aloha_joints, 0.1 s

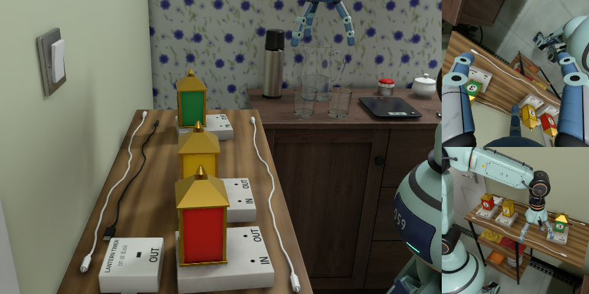R joints 69 6 105 7 67 -162, 159 -384 284, 0 0 -100, 0 100 0, 142, tips 0 -82 147, 71 41 147, -71 41 147. Torso joints 287. Base. Camera 569 738 493, -13 -91 -40, -99 14 1
[1.208, 0.101, 1.831, 0.129, 1.168, -2.828, 1.00, 0.000, -0.082, 0.147, 0.071, 0.041, 0.147, -0.071, 0.041, 0.147, 0.287, 0.000, 0.000, 0.000]

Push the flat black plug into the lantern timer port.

[1.208, 0.100, 1.832, 0.128, 1.167, -2.827, 1.00, 0.000, -0.082, 0.147, 0.071, 0.041, 0.147, -0.071, 0.041, 0.147, 0.287, 0.019, 0.028, -0.040]
